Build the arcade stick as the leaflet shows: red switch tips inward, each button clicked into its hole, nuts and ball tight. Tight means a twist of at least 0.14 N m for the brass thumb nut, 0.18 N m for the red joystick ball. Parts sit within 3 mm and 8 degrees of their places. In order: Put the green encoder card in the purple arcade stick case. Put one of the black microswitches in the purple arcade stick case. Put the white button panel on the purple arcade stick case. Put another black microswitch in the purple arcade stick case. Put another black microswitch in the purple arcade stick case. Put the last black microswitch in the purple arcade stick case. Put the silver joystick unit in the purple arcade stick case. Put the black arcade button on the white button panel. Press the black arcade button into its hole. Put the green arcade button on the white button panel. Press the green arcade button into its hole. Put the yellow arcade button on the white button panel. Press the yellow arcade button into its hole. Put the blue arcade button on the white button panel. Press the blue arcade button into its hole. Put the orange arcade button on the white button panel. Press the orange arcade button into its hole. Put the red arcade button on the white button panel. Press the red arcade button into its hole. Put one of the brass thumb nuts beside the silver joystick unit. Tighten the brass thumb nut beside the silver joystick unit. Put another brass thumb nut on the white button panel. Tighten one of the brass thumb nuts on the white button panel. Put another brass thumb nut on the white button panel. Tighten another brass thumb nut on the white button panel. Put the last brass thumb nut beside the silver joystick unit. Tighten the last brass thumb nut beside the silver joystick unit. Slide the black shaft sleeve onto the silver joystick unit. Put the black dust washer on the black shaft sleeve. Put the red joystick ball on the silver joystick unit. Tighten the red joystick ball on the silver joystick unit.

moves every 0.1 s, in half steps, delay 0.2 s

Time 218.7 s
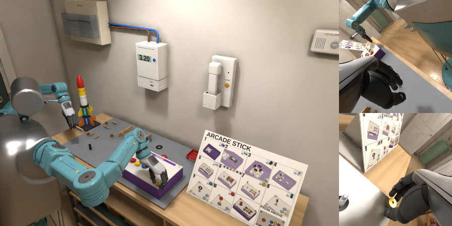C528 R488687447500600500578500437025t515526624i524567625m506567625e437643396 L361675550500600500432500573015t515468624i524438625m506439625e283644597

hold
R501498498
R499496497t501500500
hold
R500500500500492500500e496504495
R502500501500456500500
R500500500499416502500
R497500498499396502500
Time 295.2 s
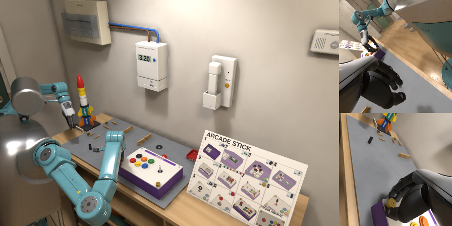C528 R441687485500600500496500600024t513527624i524565625m506566625e436666396 L361675550500600500432500573015t515468624i524438625m506439625e283644597

hold
R502498501500496500500
R502498501500468500500
R500500500500434500500
R500500500500416500500
R500500500500412500500
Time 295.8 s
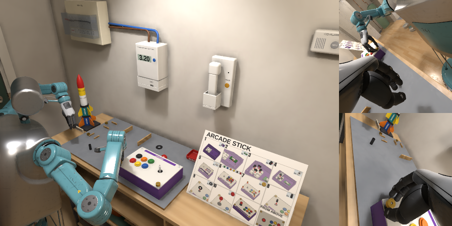C528 R441687485500600500480500598025t515526624i524567625m506566625e439664397 L361675550500600500432500573015t515468624i524438625m506439625e283644597

R500500500500410500500
R500500500500410500500
R500500500500412500500
R502500501500414500500
R502500501500440500500e524466546
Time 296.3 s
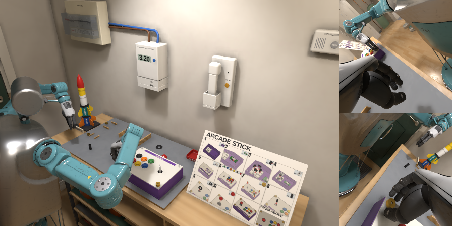C528 R441687485500600500415500552025t515526624i524567625m506566625e449652410 L361675550500600500432500573015t515468624i524438625m506439625e283644597

R500500500500476500500
hold
Rt500501500i500498500m501499500
R502500501500500500500t500504500i500495500m501496500
hold
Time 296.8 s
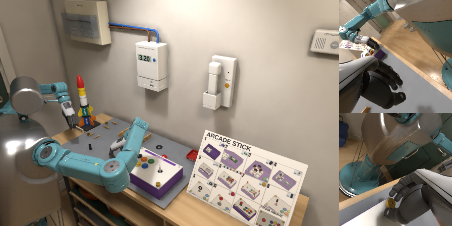C528 R441687485500600500402500520025t515526624i524566625m506566625e452648416 L361675550500600500432500573015t515468624i524438625m506439625e283643596

R500500500t500504500i500495500m500496500
Rt500503500i500495500m500495500
Rt500503500i500499500
Rt500501500i499498500m500499500
Rt501512497i498493498m499496498
Rt502519493i498489496m499492496
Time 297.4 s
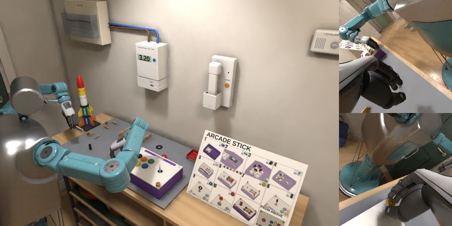C528 R441687485500600500402500520013t515532624i524560626m506560625e452648416 L361675550500600500432500573015t515468624i524438625m506439625e283643596

Rt502518494
R500500500500502500500t502519494i498488496m500491496
R500500500500524500500t502519494
R500500500500552500500
R500500500500568500500
R500500500500572500500e467542449
R502500501500572500500t505521492m499489495e466548455
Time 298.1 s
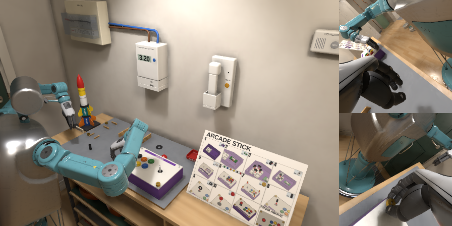C528 R441687485500600500413500549012t513532624i524559625m507560625e448652409 L361675550500600500432500573015t515468624i524438625m506439625e283643596

R502500501500570500500
R502500501500548500500t507521492
R502500501500520500500t508523492i497488496m498488495
Rt510525490i497487495m498486494
hold
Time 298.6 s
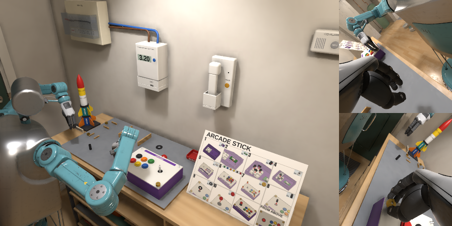C528 R441687485500600500446500584011t510533623i524558625m507560625e442660401 L361675550500600500432500573015t515468624i524438625m506439625e284644597

R502500501501502498500t510526490m500488495
R501500503501522498500
R499500502500544500500e481526485
R500500500500558500500
R502500501500560500500t511526489i496487494m499488494
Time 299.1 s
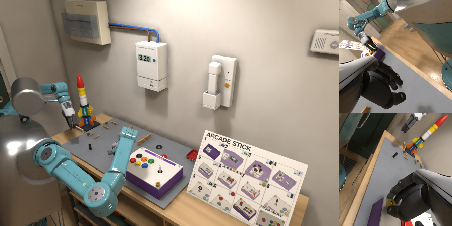C528 R441687485500600500456500590010t511533624i525558625m507559625e440663399 L361675550500600500432500573015t515468624i524438625m506439625e283644597

R502500501500542500500
Rt513526490i497486494
hold
hold
Rt509516495i497491497m499494497
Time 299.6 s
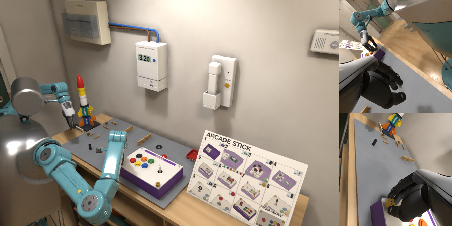C528 R441687485500600500488500599009t510534623i525559625m506557624e437666396 L362675550500600500432500573015t515468624i524438625m506439625e283644597

Rt501503500i499499500m500499500
Rt500499500i499501500m500501500
Rt500499500i500501500m501502500
Rt501499500i500502500m500502500
Rt501498500i500503500m500503500
Rt503495500i500507500m500507500
Rt505494500i499505499
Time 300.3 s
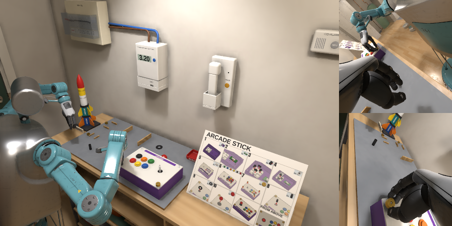C528 R441687485500600500488500599015t509531624i525561626m506560625e437666396 L361675550500600500432500573015t515468624i524438625m506439625e283644597

Rt505497500
Ri499501500
hold
hold
R498474503t501501501
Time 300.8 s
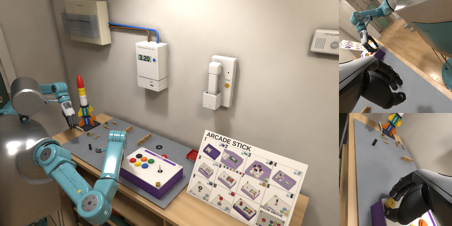C528 R441687485500600500488500599026t514526624i524567625m507567625e437666396 L361675550500600500432500573015t515468624i524438625m506439625e283644597

R495450513
R482456547
R469476582
R462492603500498500500
R462498607
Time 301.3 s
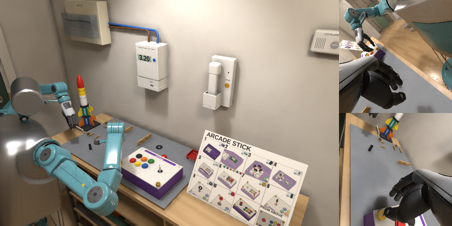C528 R436679497500600500488500599025t515527625i523567625m507567625e445656404 L361675550500600500432500573015t515468624i524438625m506439625e283644597

R462502607502498501500t500499500e542422600
R460506606502498501500e532424606
R460508606
R461512609503498499500
R461510609
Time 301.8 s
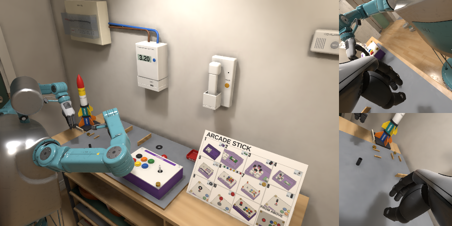C528 R426680523500600499487501599026t515526625i523567625m507567625e456636432 L361675550500600500432500573015t515468624i524438625m506439625e283643597

R462510607503498499500m500501501e495464617
R462512607e486472617
R462512607502498501500e477480616
R462514607
R462514607503498499500i500501500
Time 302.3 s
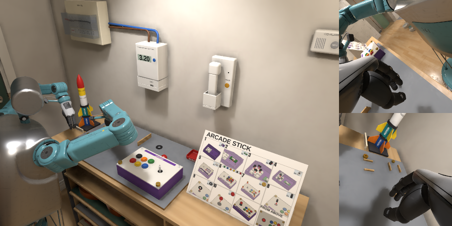C528 R416683552500600499485501599026t515526625i523567625m507568626e454627464 L361675550500600500432500573015t515468624i524438625m506439625e283643597

R464518608
R464520608503498499500e453514602
R463520605e448518595
R463520605503498499500e439522594
R465520606
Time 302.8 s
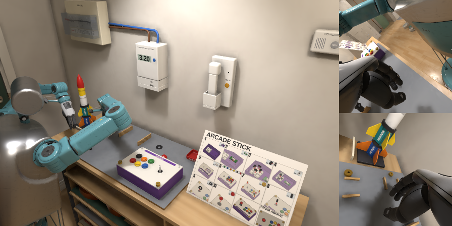C528 R405687580500600499483501599027t515526625i523568625m507568626e442630492 L361675550500600500432500573015t515468624i524438625m506439625e283643597

R466524605501498498500t500499500
R467528598
R471530587503498499500
R481534561e442554545
R492534534e466544524
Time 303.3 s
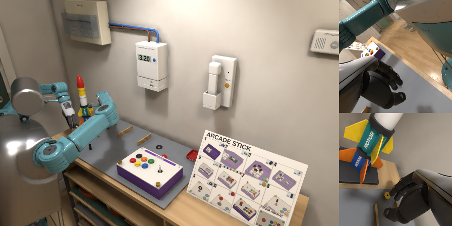C528 R395694606499600499481501598027t515525625i523568625m507568626e422641514 L361675550500600500432500573015t515468624i524438625m506439625e283644597

R499522513e488526509
hold
R502502501
hold
R502502501
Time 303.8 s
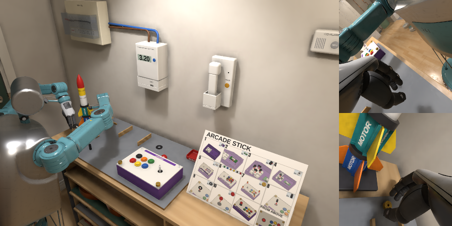C528 R394698611500600500481500598027t515525625i523568625m507568626e417647517 L361675550500600500432500573015t515468624i524438625m506439625e283644597

R502512504
R506522506e495526504
R504524505e498528503
R502522501
R500512500
hold
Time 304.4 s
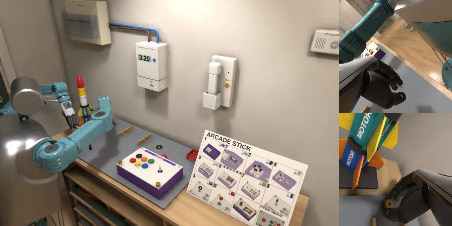C528 R394703612500600500481500598027t515525625i523568625m507568626e417652518 L361675550500600500432500573015t515468624i524438625m506439625e283644597

hold
Rt500506500i500495500m500494500
hold
Rt500506500i500495500m500494500
Rt500506500i500494500m500494500
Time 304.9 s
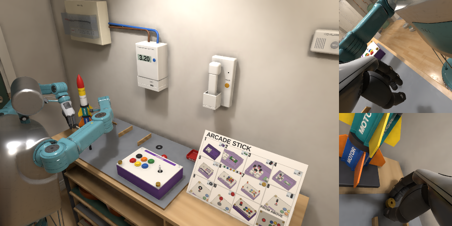C528 R394704612500600500481500598020t515529625i524565626m507564626e417652518 L361675550500600500432500573015t515468624i524438625m506439625e283644597

Rt500505500i500495500m500494500
Rt500503499i500498499m500498499
Rt501510497i499497498m499496497
Rt502516494i499494497m499494496
Rt502517494i499493498m499492496
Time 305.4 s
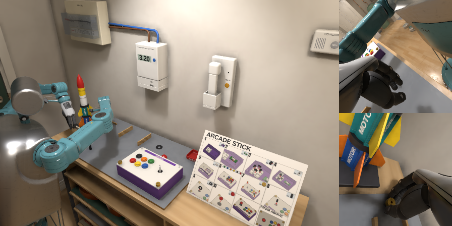C528 R394704612500600500481500598014t515532625i524562625m506560626e417652518 L361675550500600500432500573015t515468624i524438625m506439625e283644597

Ri499492498
Rt501515495
Ri498491497
hold
R501486498
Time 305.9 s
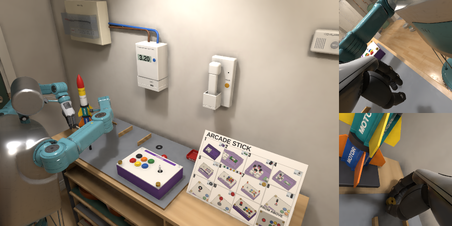C528 R394704611500600500481500598012t516534624i524562625m506560625e417652518 L361675550500600500432500573015t515468624i524438625m506439625e283644597

R503462495500498500500
R517448478500492500500
R537450447500480500500
R555458423500472500500
R563464414500470500500e589486429
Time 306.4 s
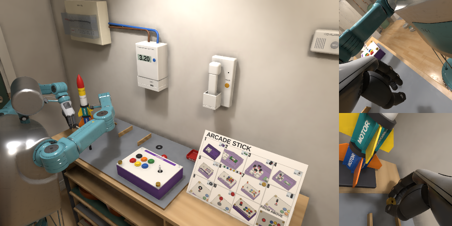C528 R398695606500600500474500597012t515534624i524562625m506560625e424648513 L361675550500600500432500573015t515468624i524438625m506439625e283644597

R562468411497468501500e578490425
R562472411497466501500e567500428
R565476410497466501500e560506428
R566480409497468501500e552508429
R564480408497468501500e544508431
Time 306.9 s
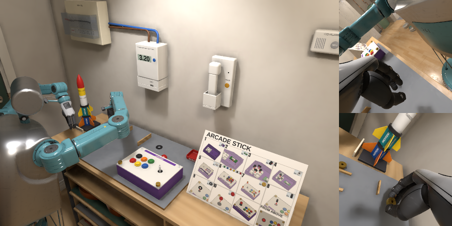C528 R415686583501600501447500585012t515534624i524562625m506560625e445647494 L361675550500600500432500573015t515468624i524438625m506439625e283644597

R563480409499466502500e537508436
R563482409499466502500e531506437
R565484410497466501500t500515495
R566484409498466499500
R566486409498466499500
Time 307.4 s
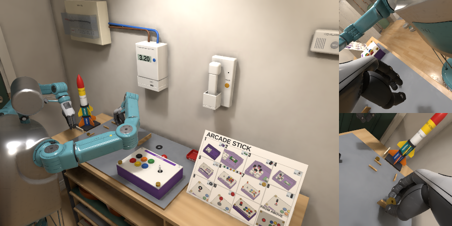C528 R433681559500600501425500566012t515534624i524562625m506560625e455649476 L361675550500600500432500573015t515468624i524438625m506439625e283644597

R566488409497466501500
R566490409497466501500e511496453
R564492408497466501500e509494457
R566490409497466501500e505496459
R564496412498468499500
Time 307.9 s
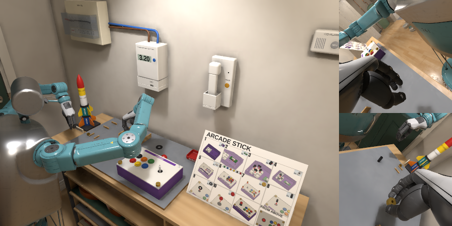C528 R452678532500600501407500537012t514534624i524562625m506560625e459649462 L361675550500600500432500573015t515468624i524438625m506439625e283644597

R558502418498470499500
R547512435497476501500
R530524460497484501500
R516526479
hold
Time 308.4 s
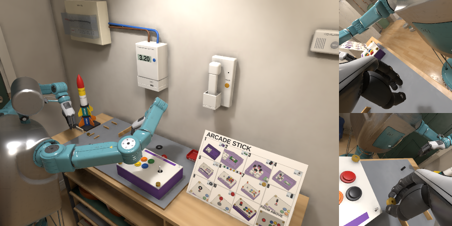C528 R464679516500600500401500517012t514534624i524562625m506560625e460651455 L361675550500600500432500573015t515468624i524438625m506439625e283644597

hold
hold
R500510500
R503518499
R504514498
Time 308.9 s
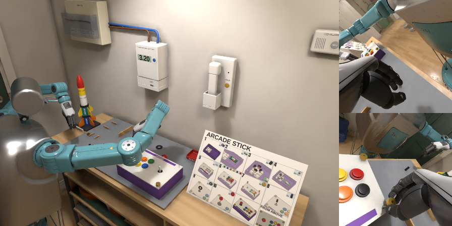C528 R464682515500600500401500516012t514534624i524562625m506560625e460652454 L361675550500600500432500573015t515468624i524438625m506439625e283644597

R501508498
R500508500
R500512500
R500516500
R500514500
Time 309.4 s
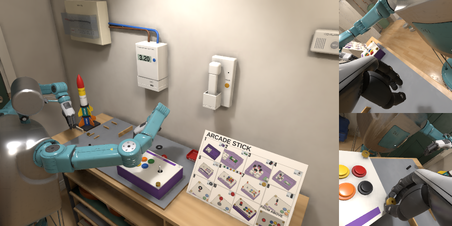C528 R465685515500600500401500516012t514534624i524562625m506560625e460653454 L361675550500600500432500573015t515468624i524438625m506439625e283644597

R500508500
hold
hold
R500502500500498500500t501508498i499496499m500496499
Rt500501500i500500501m500500501
Rt500499500i500501500m500501500
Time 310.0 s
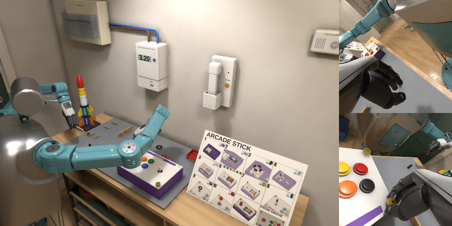C528 R465687515500600500401500516013t514533624i523562625m506560625e460654454 L361675550500600500432500573015t515468624i524438625m506439625e283644597

Rt500499500i500502500m500502500
Rt500498499i500502499m500502499
Rt500498500i500503500m500503500
Rt500496500i500504500m500504500
Ri500502500
Rt501498500
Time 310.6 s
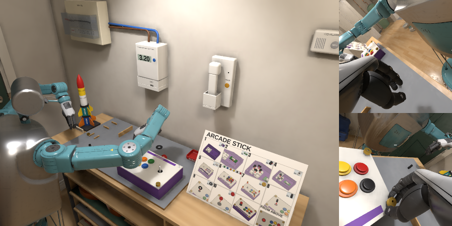C528 R465687515500600500401500516019t514530624i524565625m506563625e460654454 L361675550500600500432500573015t515468624i524438625m506439625e283644597

Rm501501500
hold
R497500501
Rt500505500i500496500m500495500
R498498499
Ri500496500m500494500
Rt500499500i500496500m500494500
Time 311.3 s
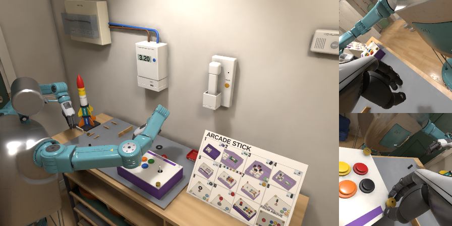C528 R464687515500600500401500516019t515529624i524565625m507564626e460654454 L361675550500600500432500573015t515468624i524438625m506439625e283644597

Ri500496500m500494500
Ri500495500m500500499
Rt500502500i500499500m500498499
Rt501509498i500498499m500495498
Rt501513497i499496498m499492497
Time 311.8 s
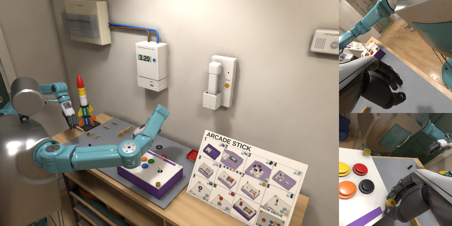C528 R464687515500600500401500515015t515530625i524560626m507559626e460654453 L361675550500600500432500573015t515468624i524438625m506439625e283644597

Ri499495498
R500502500500524500500i499494498m499492497e499498474
R500502500500568500500
R500500500500600500500m500493497
R500500500500610500500t501513496
R501500498502610501500t502515495i499494498m500492496
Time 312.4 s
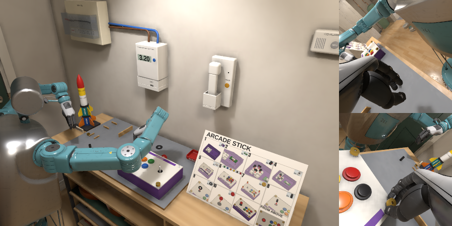C528 R464687515501600499423501563013t515531624i524559625m506558626e460654442 L361675550500600500432500573015t515468624i524438625m506439625e283644597

R501500498503610499500t502516495m500491496
R500500500503608499500i498493498
R498500499502604501500
R498500499502600501500
R498502499500600500500e499490495
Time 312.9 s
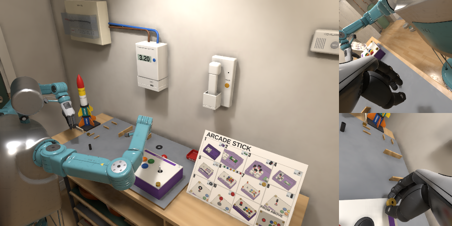C528 R465687515500600500501500600012t514531624i524559625m507559626e455653422 L361675550500600500432500573015t515468624i524438625m506439625e283644597

R498502499500602500500
R497502501500606500500
R497502501500608500500
R497500501500610500500
R497500501498612499500e520488606
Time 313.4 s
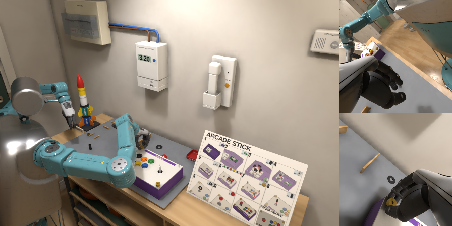C528 R465687515499600501587500549012t514532624i523559625m507559626e457652429 L362675550500600500432500573015t515468624i524438625m506439625e283644597

R497502501498612499500m499489495e511470610
R496502502498610499500e500438601
R496502502498610499500e487410592
R499500502497600498500t502511497i499495498m499492497e479416580
R499498502497562498500t501503499i500499499m500498499
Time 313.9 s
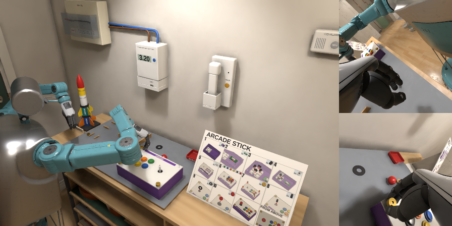C528 R464687515499600501592501460012t514532624i523559625m507559626e459640454 L362675550500600500432500573015t515468624i524438625m506439625e284644597

Rt500499500i500501500m500501500e494484519
Rt500499500i500501500m500501500
R499500502500500500500t500498500i500502500m500501500
Rt500498500i500502500m500502500
Rt501495500i500506500m500506499
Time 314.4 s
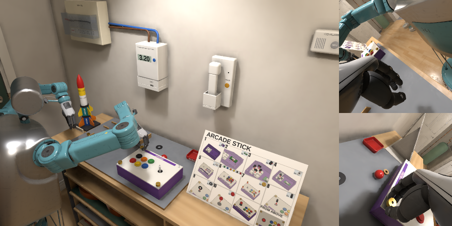C528 R464687515500600500578500437016t514530624i524561625m507561626e457634460 L361675550500600500432500573015t515468624i524438625m506439625e283644597

Rt501497500i500505500m500507499
Rt501499500m499505499
Ri500501500m499501500
hold
hold
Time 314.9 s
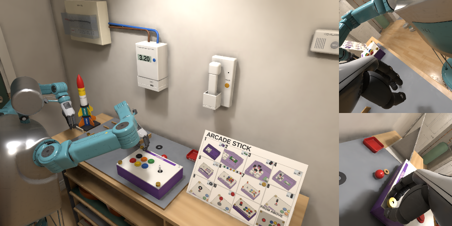C528 R464687515500600500578500437025t515527624i524567625m506568625e457634460 L361675550500600500432500573015t515468624i524438625m506439625e283644597

R499498497m500499500
R499496497e498488496
Re498490499
R500498500500492500500
R502502501500452500500
R501500498500412500500e505502431
R499500497500392500500
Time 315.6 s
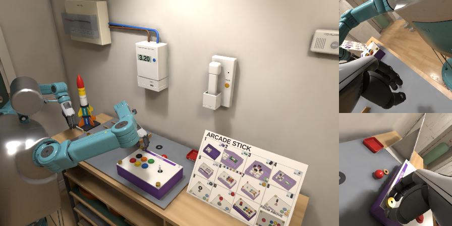C528 R464687515500600500582500442025t515527624i524567625m506567625e457633457 L361675550500600500432500573015t515468624i524438625m506439625e283644597

R500500500500388500500
R500500500499388502500e496538390
R498500499501388503500
R500500500502390501500
R501500498502392501500
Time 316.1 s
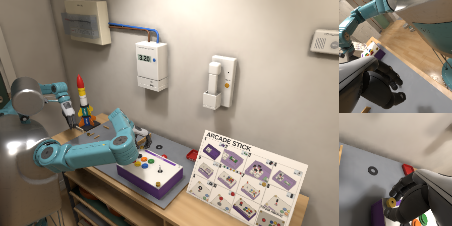C528 R464687514500600499588501547025t515527624i524567625m506567625e457640431 L361675550500600500432500573015t515468624i524438625m506439625e283644597

R503500499502396501500
R502498501502400501500
R502500501502402501500e499502497
R502500501502402501500
R500500500500400500500
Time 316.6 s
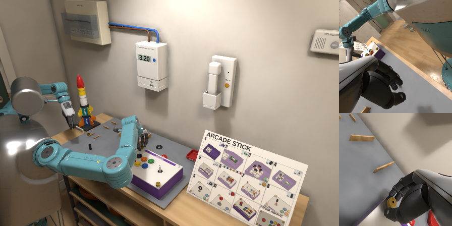C528 R464687514501600499522500598025t515527624i524567625m506567625e454647420 L361675550500600500432500573015t515468624i524438625m506439625e283643597

R500502500500394500500e520486558
R502500501500388500500t500504500i500496500m500495500
R502498501500386500500
R499500502499386502500t500504500i500495500m500495500e514482605
R497500501500386500500t500504500i500496500m500497500
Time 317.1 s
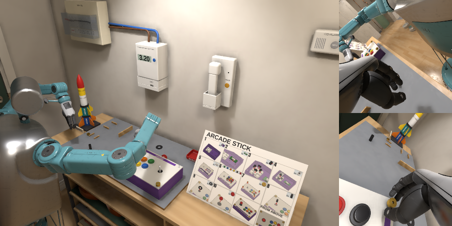C528 R465687514501600500432500573021t515528624i524565625m506564626e458644436 L361675550500600500432500573015t515468624i524438625m506439625e283643597

R500498500498404499500t500503499i500499499m500498499
R498500499498446499500t501509498i499497499m500496498
R498500499498498499500t501513496i499495498m500494497
R498500499498550499500t501514496e501498454
R498500499498586499500m500496498
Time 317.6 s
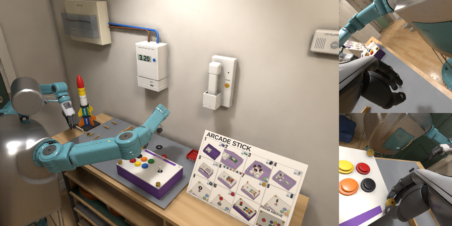C528 R464687515500600501400500507014t516531624i523561625m506560625e459642453 L361675550500600500432500573015t515468624i524438625m506439625e283644597

R498500499498600499500t501512496i499497499
R498500499500604500500
R500500500500604500500e482510407
R500500500500602500500
R498500499502600501500
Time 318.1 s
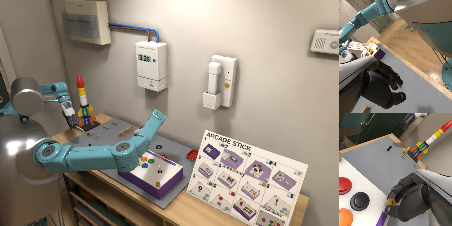C528 R464687514501600500436501577013t515532624i523560624m507561625e457644430 L361675550500600500432500573015t515468624i524438625m506439625e283644597

R498500499503598499500
R500500500501596498500t502513496i499494499m499493498
R500500500500596500500
R500500500500600500500e502488508
R500500500501602498500
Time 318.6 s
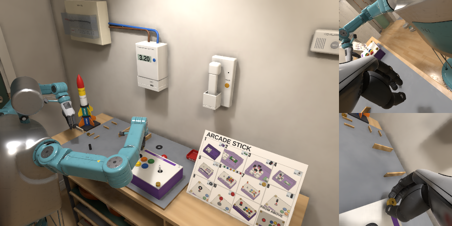C528 R464687514500600499521501598013t515533624i523561625m506561625e454647420 L361675550500600500432500573015t515468624i524438625m506439625e283644597

R500500500501602498500t501511497m500494498e514464552 Le500498500
R500502500500602500500t501510497i500495498
R500500500498604499500m500495498
R500500500498604499500t500509497e510454596
R500500500500602500500t500509498i499496499
